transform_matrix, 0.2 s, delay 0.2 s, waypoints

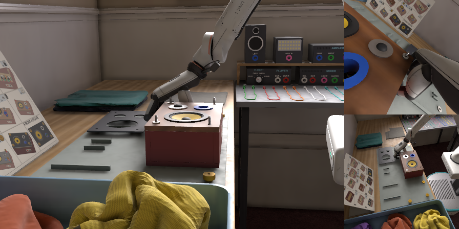R 623 -147 7, 0 9 -100, 94 33 3, 14, tips 25 41 154, 25 91 157, 9 62 105, -14 57 94, -30 55 85. Base. Camera 257 999 347, 29 -93 -23, -96 -29 -2
matrix: -0.330 0.944 0.002 0.623 0.940 0.328 0.093 -0.147 0.087 0.033 -0.996 0.007; gripper: 0.014; thumb: 0.025 0.041 0.154; index: 0.025 0.091 0.157; middle: 0.009 0.062 0.105; ring: -0.014 0.057 0.094; little: -0.030 0.055 0.085
base: 0.000 0.000 0.000

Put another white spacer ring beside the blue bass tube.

matrix: -0.322 0.947 0.004 0.623 0.943 0.320 0.091 -0.147 0.085 0.033 -0.996 0.008; gripper: 0.008; thumb: 0.024 0.046 0.154; index: 0.025 0.086 0.157; middle: 0.009 0.062 0.106; ring: -0.014 0.058 0.094; little: -0.031 0.056 0.084
